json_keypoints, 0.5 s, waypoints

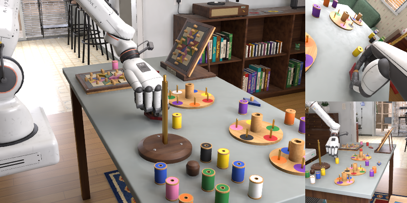R 502 -44 774, 1 -5 -100, 23 -97 5, 0, tips 24 50 154, 26 79 156, 9 61 100, -14 57 90, -30 57 80. Base. Camera 75 -1003 1246, 38 85 -37, 91 -41 -1
{"arm": {"points": [500.4, -38.1, 894.3, 499.7, -34.2, 773.9, 504.3, -53.6, 774.9], "thumb": [24.4, 50.3, 153.9], "index": [26.3, 78.6, 156.1], "middle": [9.2, 61.4, 100.3], "ring": [-14.1, 57.2, 89.6], "little": [-30.1, 56.6, 80.1]}, "base": [0.0, 0.0, 0.000]}

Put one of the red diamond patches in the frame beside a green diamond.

{"arm": {"points": [499.9, 24.6, 935.4, 499.2, 28.6, 815.1, 503.9, 9.2, 816.1], "thumb": [25.2, 55.9, 152.1], "index": [27.0, 72.9, 154.5], "middle": [9.3, 61.6, 93.1], "ring": [-14.0, 58.4, 83.0], "little": [-29.9, 58.3, 75.0]}, "base": [0.0, -0.1, 0.000]}
